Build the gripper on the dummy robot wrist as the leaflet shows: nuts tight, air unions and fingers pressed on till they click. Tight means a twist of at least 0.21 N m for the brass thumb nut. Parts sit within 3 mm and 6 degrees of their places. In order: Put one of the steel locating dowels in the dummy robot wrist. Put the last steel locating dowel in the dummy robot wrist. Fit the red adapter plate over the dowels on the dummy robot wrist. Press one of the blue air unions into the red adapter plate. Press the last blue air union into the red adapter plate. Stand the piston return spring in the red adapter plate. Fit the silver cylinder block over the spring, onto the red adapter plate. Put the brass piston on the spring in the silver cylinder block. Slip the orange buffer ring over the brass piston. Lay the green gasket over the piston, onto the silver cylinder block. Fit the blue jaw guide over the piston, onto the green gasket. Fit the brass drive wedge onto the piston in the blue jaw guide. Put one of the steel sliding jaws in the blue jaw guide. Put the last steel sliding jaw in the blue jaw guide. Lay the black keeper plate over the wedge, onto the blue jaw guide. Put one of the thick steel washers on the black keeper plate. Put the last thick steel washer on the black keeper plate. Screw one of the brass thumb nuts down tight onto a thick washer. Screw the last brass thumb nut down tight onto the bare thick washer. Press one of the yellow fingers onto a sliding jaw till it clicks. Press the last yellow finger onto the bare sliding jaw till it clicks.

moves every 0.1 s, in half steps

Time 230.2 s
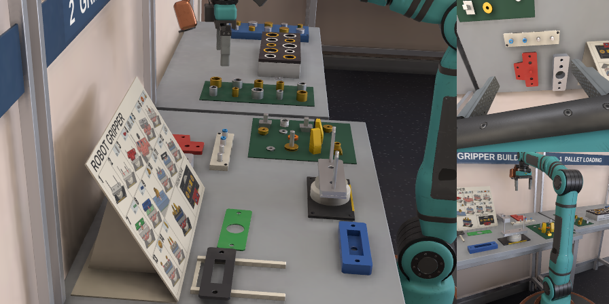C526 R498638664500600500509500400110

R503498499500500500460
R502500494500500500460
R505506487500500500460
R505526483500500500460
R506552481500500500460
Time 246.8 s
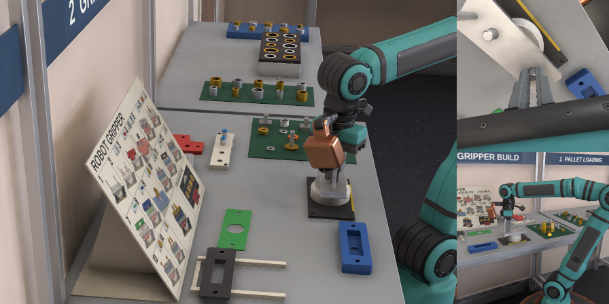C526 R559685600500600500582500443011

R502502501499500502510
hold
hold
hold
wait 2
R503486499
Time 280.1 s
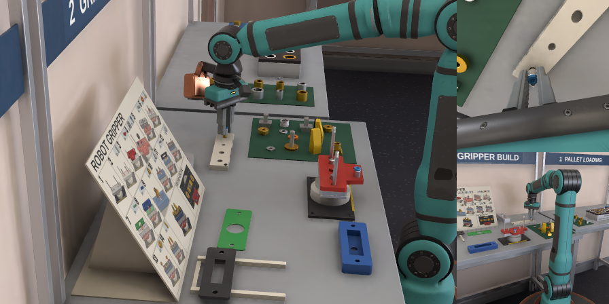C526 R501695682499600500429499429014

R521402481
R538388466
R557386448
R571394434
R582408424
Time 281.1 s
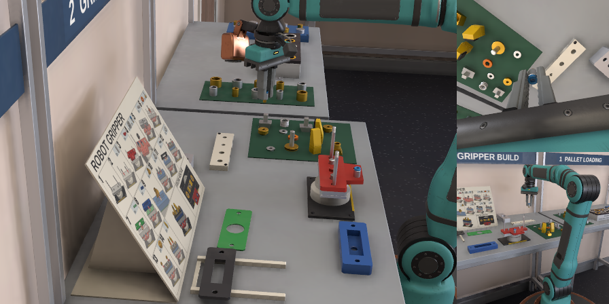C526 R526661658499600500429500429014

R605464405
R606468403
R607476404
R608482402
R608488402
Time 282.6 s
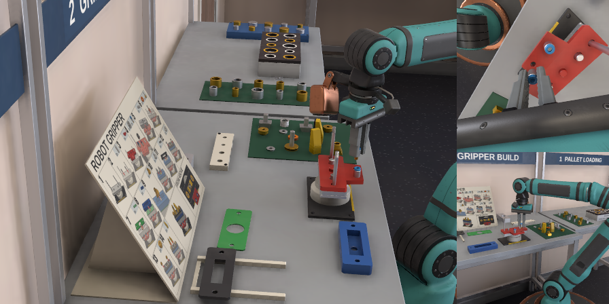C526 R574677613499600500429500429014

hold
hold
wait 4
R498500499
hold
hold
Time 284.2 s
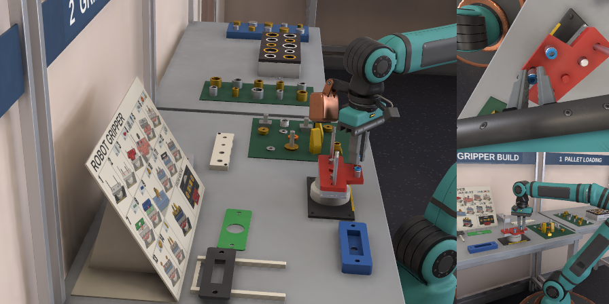C526 R574680613499600500429499429014

R500512500
R500512500
R500512500
hold
R500506500
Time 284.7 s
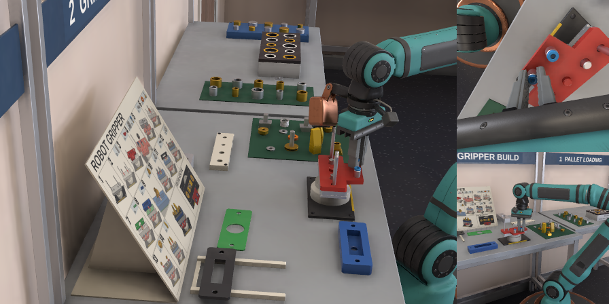C526 R574683613499600500429499429014

hold
hold
R501502498500500506500
R501504498500500511500
R501508498500500515500
R500508500501500518500
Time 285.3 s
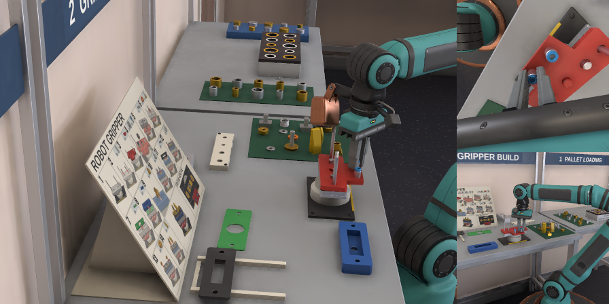C526 R574683613495600500429496429014

R500510500501500518500
R500512500502500516500
R497516501502500512500
R497518501
R496520500
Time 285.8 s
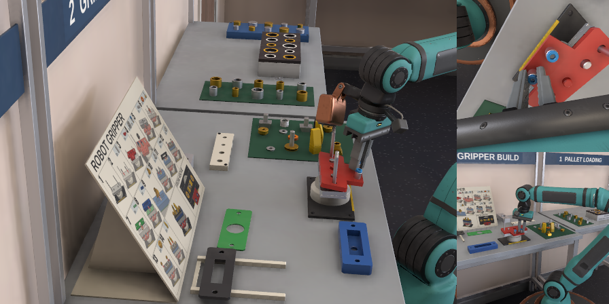C526 R574684613485599501430490429014

R496524500
hold
hold
R496514500
R497508501501500498500
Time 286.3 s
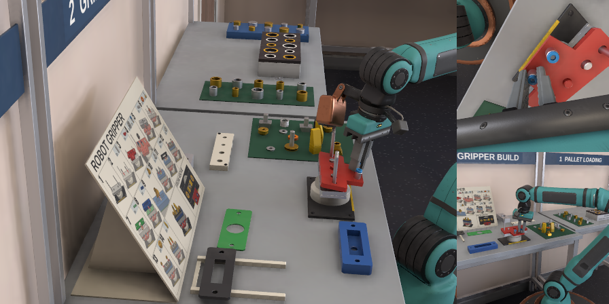C526 R574684613485599501430490429014

R498500499499500493500
R498494499499500487500
R498490499499500482500
R498490499498500480500
R498490499499500482500
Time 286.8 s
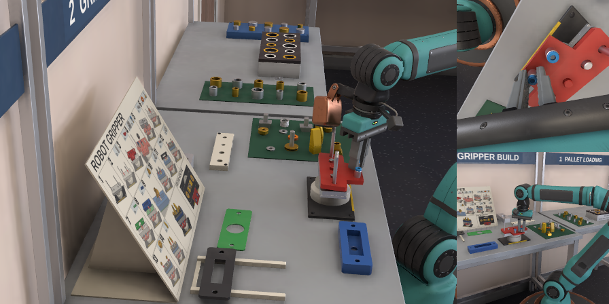C526 R574683613494600500429496429014

R500490500500500485500
hold
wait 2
R500496500
hold
hold
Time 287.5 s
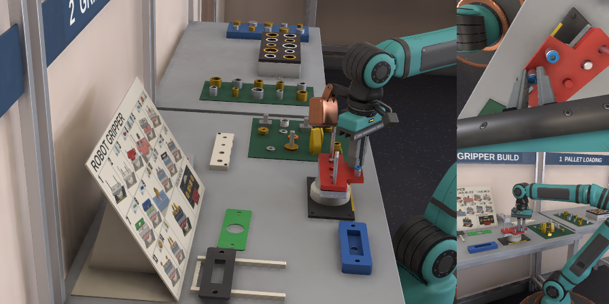C526 R574683613499600500429500429014

R500500500
R500502500
hold
R500502500
hold
hold
R500502500498500499510
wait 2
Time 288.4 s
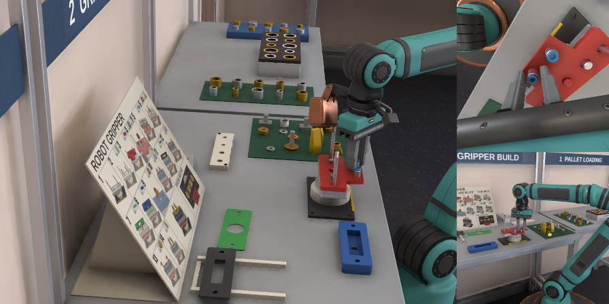C526 R574683613499600500429500429024

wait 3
R500488500500500500500
R500472500
R500442500
R501420503
R493400521
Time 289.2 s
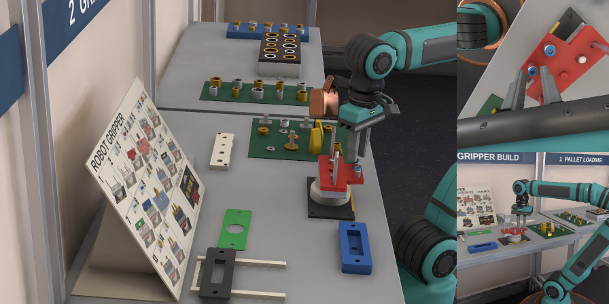C526 R573676614499600500429499429024

R487398547500500500514
R476416572
R471442590
R466468601
R464484606
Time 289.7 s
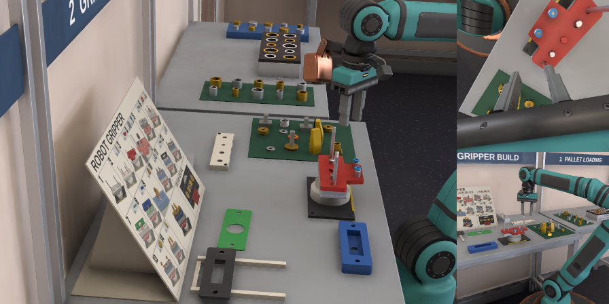C526 R569661627499600500429499429038

R463494610
R461502614
R459506617
R460510622
R457514629
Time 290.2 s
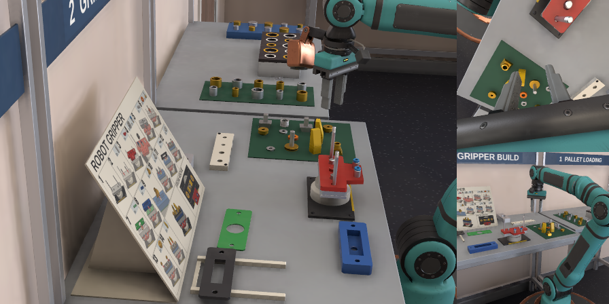C526 R562661649499600499429499429038

R455522637
R453528643
R453534643503500499500
R454540641
R455548639
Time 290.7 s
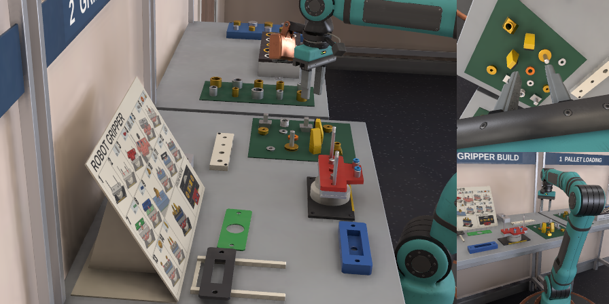C526 R553666676499600499429499429038

R456556636
R458566630
R460578622
R465588609
R472596588
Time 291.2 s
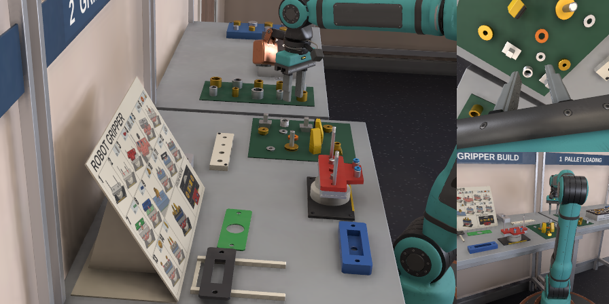C526 R545677699499600499429499429038

R480592563
R489576537
R495554517
hold
R502512501500500500500
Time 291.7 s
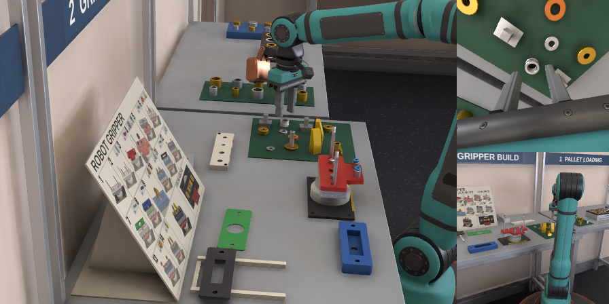C526 R542693710499600500429500429038

hold
hold
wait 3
R503496499
hold
hold
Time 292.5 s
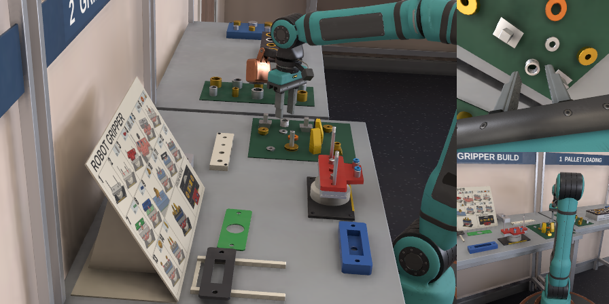C526 R542694710500600500429500429038

R503504499
R503512499
R503522499
R503530499
R503530499
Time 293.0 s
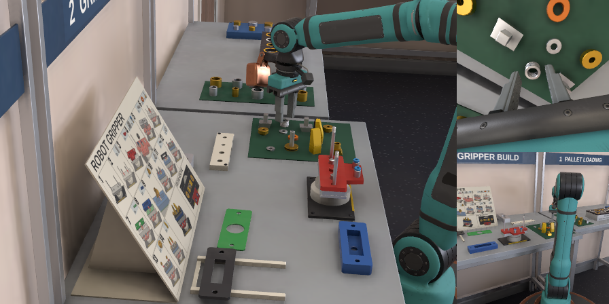C526 R542697710500600500429500429038

R503526499
hold
hold
hold
R503498499500500500463
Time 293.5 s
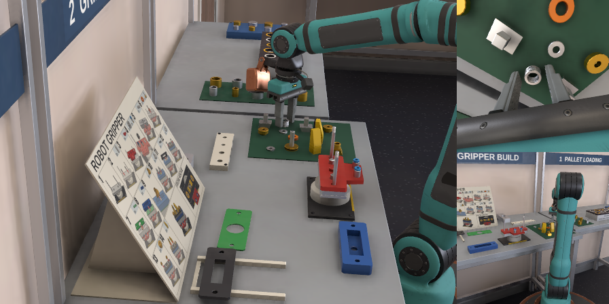C526 R542700709500600500429500429038

hold
hold
hold
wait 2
R503484499
R503468497
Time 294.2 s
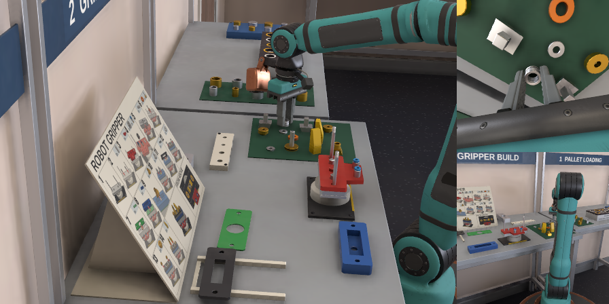C526 R542699709500600500429500429023

R505438489
R506412474
R510394450
R516386426
R521392403
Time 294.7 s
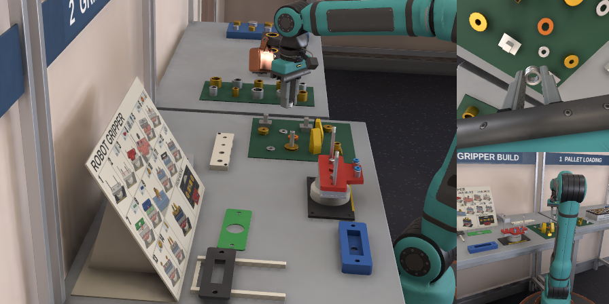C526 R543682702500600500429500429023

R526402387
R527416375
R528426366
R528438362
R529448358
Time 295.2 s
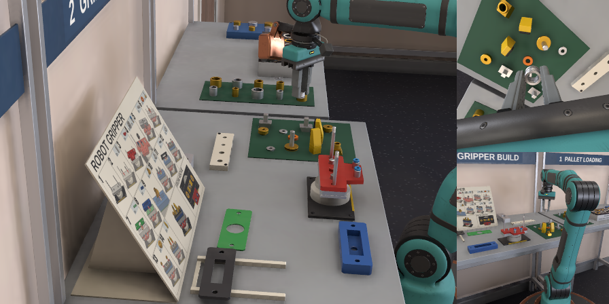C526 R548667679500600501429500429023

R530456356
R531462355
R530470356
R531476359
R529484363
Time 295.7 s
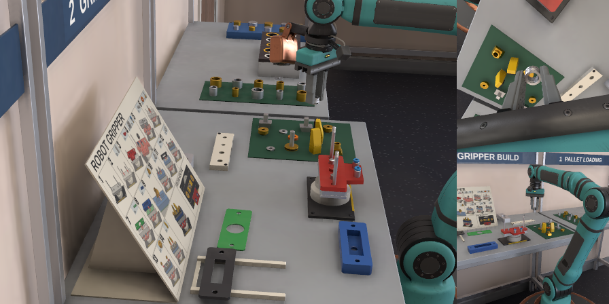C526 R553659648500600501429500429023

R528488366
R525496367
R527502368
R527514368
R526536370
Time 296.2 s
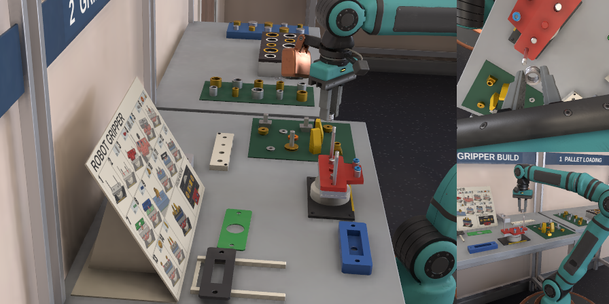C526 R558659622499600501429500429023

R523560384
R515586417
R510598454
R505586483
R502564494
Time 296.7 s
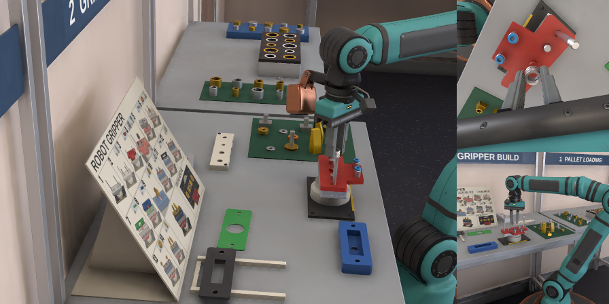C526 R561675609500600500429500429023

R501534498
hold
hold
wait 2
R502500501
R500504500
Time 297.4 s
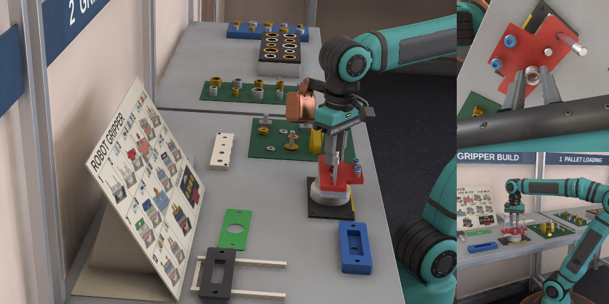C526 R561678609500600500429500429023

R500508500
R500510500
R502512501
R502512501
R502512501
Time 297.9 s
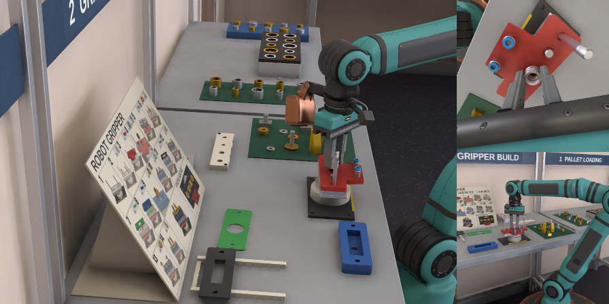C526 R560681609500600500429500429023

R500512500
R500510500
R500510500
hold
R503504499
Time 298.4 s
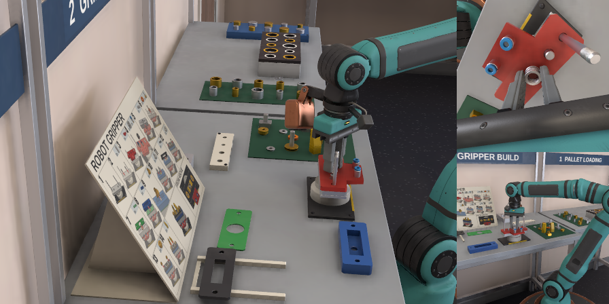C526 R560683609500600500429500429023

hold
hold
R500498500
hold
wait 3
R502498501500500500510
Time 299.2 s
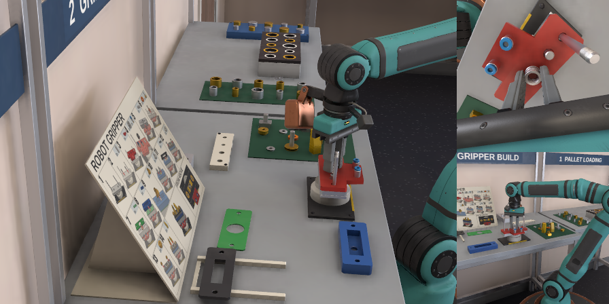C526 R560683609500600500429500429023

R502498501500500500509
hold
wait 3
R503488499
R500474500
R485452505500494500500
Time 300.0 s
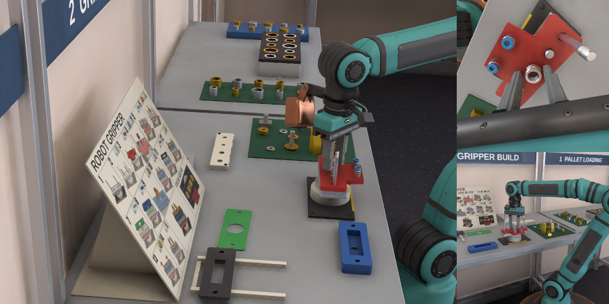C526 R560681609500600500429500429032

R463436511500488500500
R430436523500482500500
R400448532500478500538
R377466540500476500500
R367482542502474501500
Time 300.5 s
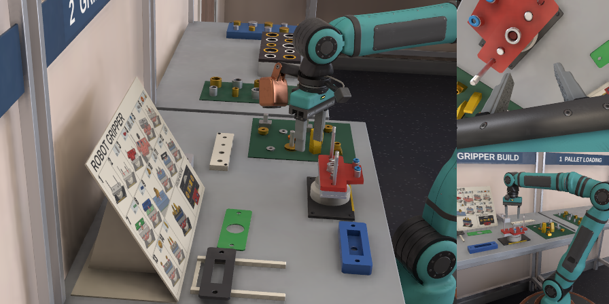C526 R544670615500600499439499421070

R362494544502474501500
R362500544502474501500
R362506544502474501500
R364508545501474503500
R364510545501474503500
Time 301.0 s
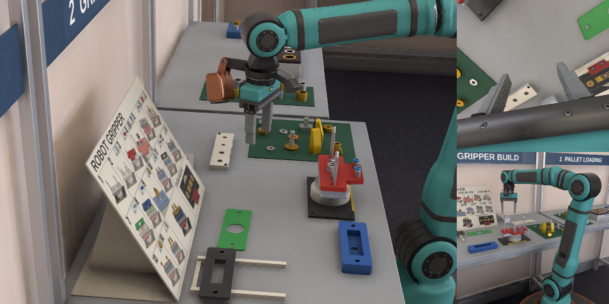C526 R517671623500600500454500411070

R364512545501474503500
R362516544500474500500
R364520545500474500500
R364522545500474500500
R367526544501472503500
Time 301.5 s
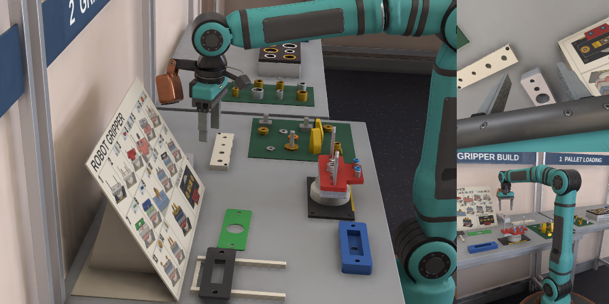C526 R489675632501600499471500404070

R367534542501472503500
R373542540501474503500
R387550537502476501500
R404554531502480501500
R435550520499484502500
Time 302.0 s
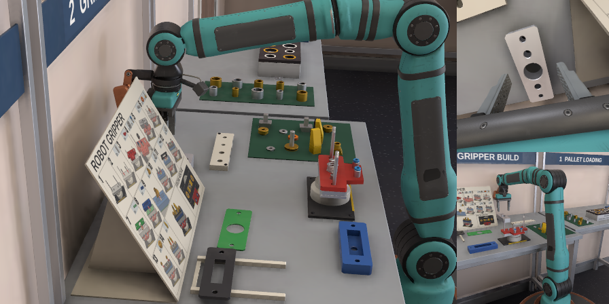C526 R466684640500600500488500401070

R462540512499488502500
R484524506
hold
hold
hold
hold
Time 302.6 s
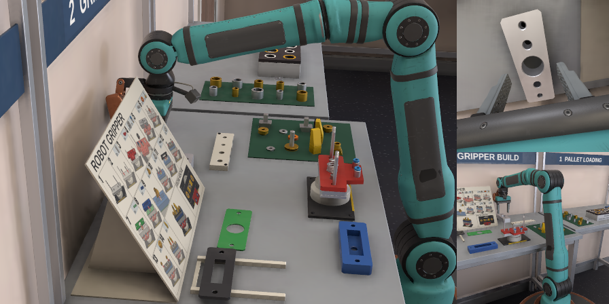C526 R462688641500600500492500400070

R503510499
R503522499
R503538499
R502544501
R502544501
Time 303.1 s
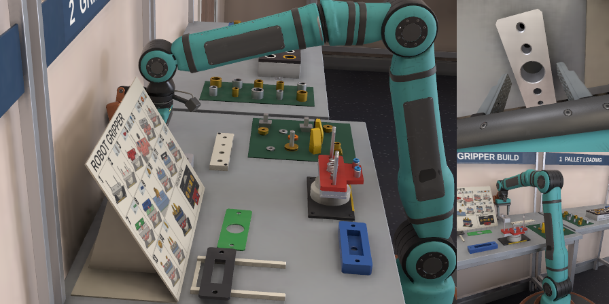C526 R462694641500600500492500400070

R502538501
R503526499
hold
hold
hold
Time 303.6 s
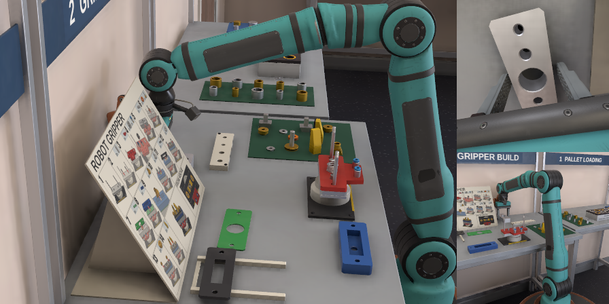C526 R463699641500600500492500400070

R502498501500500500460
R502498501500500500460
R502498501500500500460
R500498500500500500490
R500498500500500500490
R500498500500500500490
hold
R503498499
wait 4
R503486499
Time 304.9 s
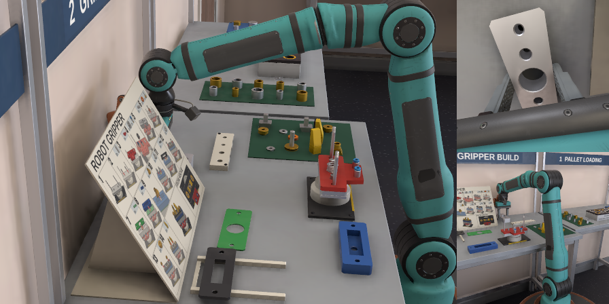C526 R462699641500600500492500400056

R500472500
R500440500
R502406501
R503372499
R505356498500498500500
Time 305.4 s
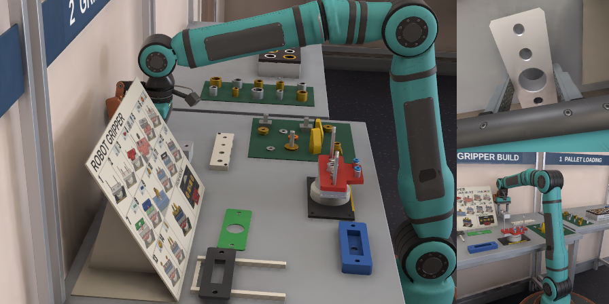C526 R462688641500600500492500400056

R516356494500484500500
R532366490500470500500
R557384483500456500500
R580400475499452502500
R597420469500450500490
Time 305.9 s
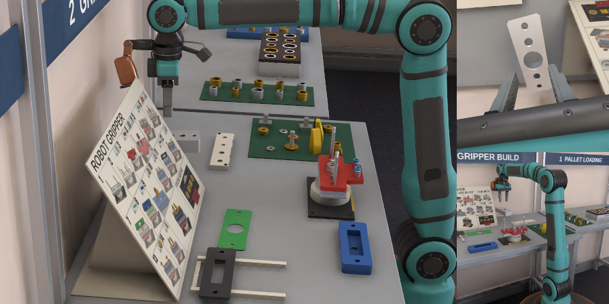C526 R469662639500600500512500401046

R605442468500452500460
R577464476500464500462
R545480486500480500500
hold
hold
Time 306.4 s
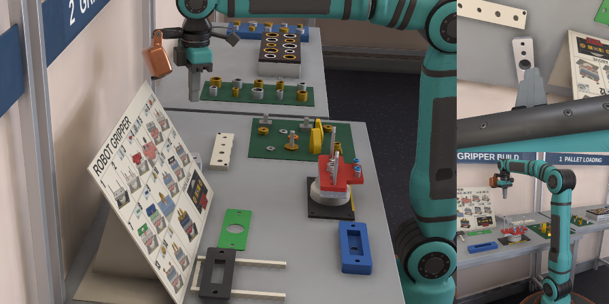C526 R483655635499600500534500406000

hold
R502488501500502500540
R497480503500504500540
R477472508500508500540
R455478514500510500540
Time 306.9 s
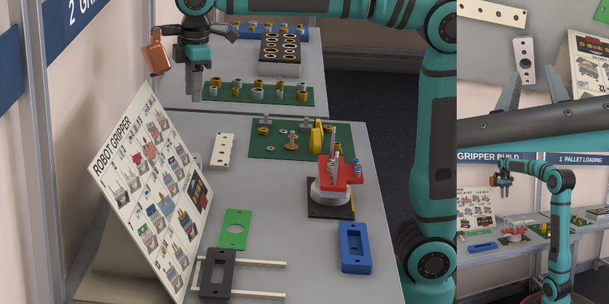C526 R482653635500600500532500405044

R434510518500514500526
R426548521500518500500
R436586519500520500500
R455610514500520500500
R475622507500514500500
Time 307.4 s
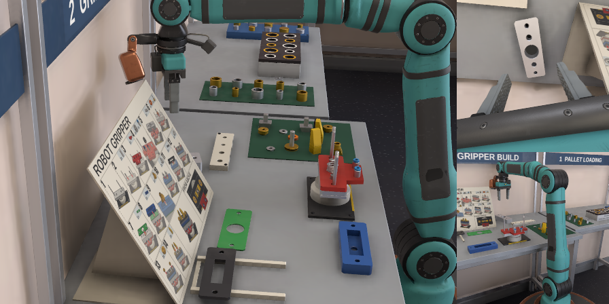C526 R469662639500600500521500402070

R490624502
R497616501
R502600501
R502574501
R503550499
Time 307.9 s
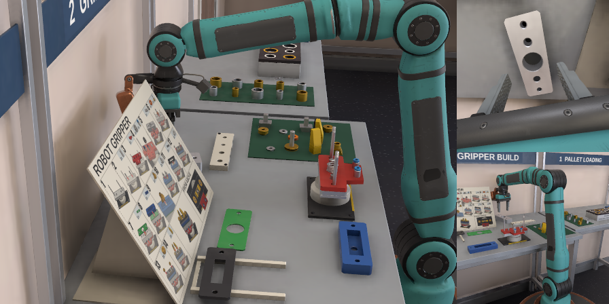C526 R468685639500600500517500402070

R503528499
hold
hold
hold
hold
R500508500
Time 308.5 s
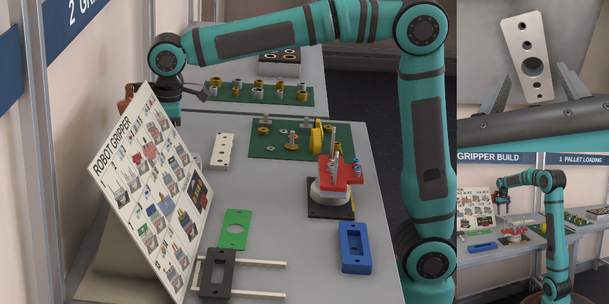C526 R468688639500600500517500402070

R500520500
R500536500
R502544501
R502544501
R502538501
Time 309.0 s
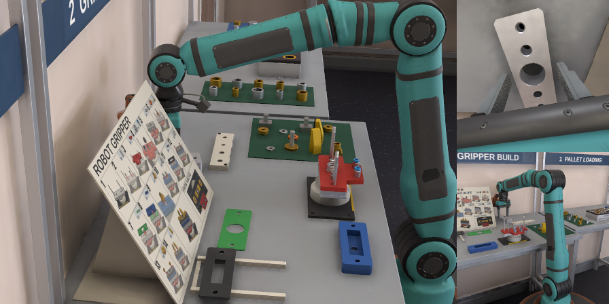C526 R468695639500600500517500402070

R502524501
hold
hold
hold
R503498499502502501460
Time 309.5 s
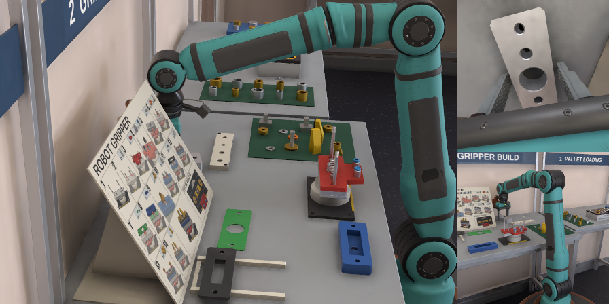C526 R468698639500600500517500402070

R503498499502502501460
R503498499500500500460
R502498501500500500490
R502498501500500500490
R502498501500500500490
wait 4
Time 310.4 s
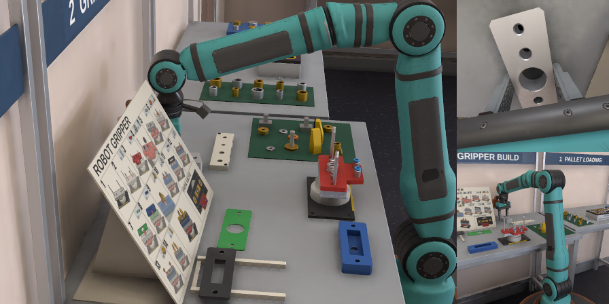C526 R468698639500600500517500401056

R502486501
R502470501
R502438501
R503406499
R503374499
